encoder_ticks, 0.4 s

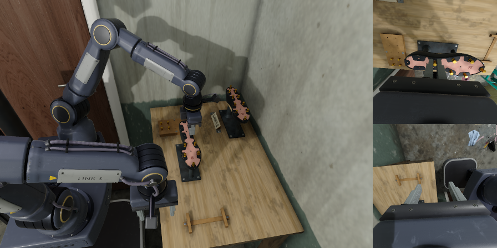R joints -77 5 -77 112 -16 68 96, 356 -258 230, 0 0 -100, -100 0 0, 70. L joints -19 39 2 81 -21 69 30, 513 78 182, 0 0 -100, 0 -100 0, 8. Torso joints 495. Base. Camera 379 -559 869, 12 70 -71, 99 -16 1
1169,2110,1167,3322,1864,2817,3142,70,1828,2488,2071,2975,1804,2828,2395,8,495,0,0,2048

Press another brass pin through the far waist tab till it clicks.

1172,2113,1168,3321,1867,2816,3140,70,1833,2502,2067,2991,1800,2797,2398,0,495,0,0,2048
